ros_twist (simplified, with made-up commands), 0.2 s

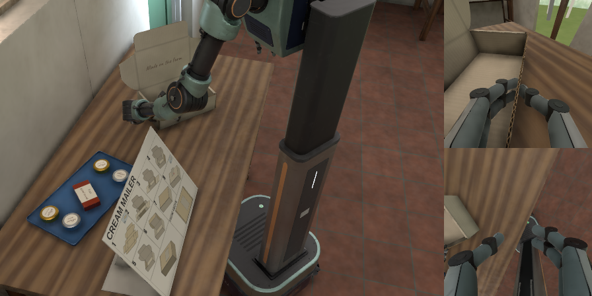R 345 -216 994, 6 12 -99, -45 -88 -13, 44, tips 0 -31 146, 12 30 146, -12 30 146. L 382 200 840, 8 -86 -50, -100 -7 -5, 0, tips 0 7 144, 12 -6 146, -12 -7 147. Base. Camera -731 925 1944, 54 -47 -70, -62 -78 5

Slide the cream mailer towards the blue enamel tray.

right_twist: {linear: {x: 0.000, y: 0.000, z: 0.000}, angular: {x: 0.00, y: 0.00, z: 0.00}}
right_gripper: {position: 0.045}
right_thumb: {thumb_x: 0.000, thumb_y: 0.000, thumb_z: 0.000}
right_index: {index_x: 0.000, index_y: 0.000, index_z: 0.000}
right_middle: {middle_x: 0.000, middle_y: 0.000, middle_z: 0.000}
left_twist: {linear: {x: 0.000, y: 0.000, z: 0.000}, angular: {x: 0.00, y: 0.00, z: 0.00}}
left_gripper: {position: 0.000}
left_thumb: {thumb_x: 0.000, thumb_y: 0.000, thumb_z: 0.000}
left_index: {index_x: 0.000, index_y: 0.000, index_z: 0.000}
left_middle: {middle_x: 0.000, middle_y: 0.000, middle_z: 0.000}
cmd_vel: {linear: {x: 0.046, y: 0.135}, angular: {z: -0.26}}
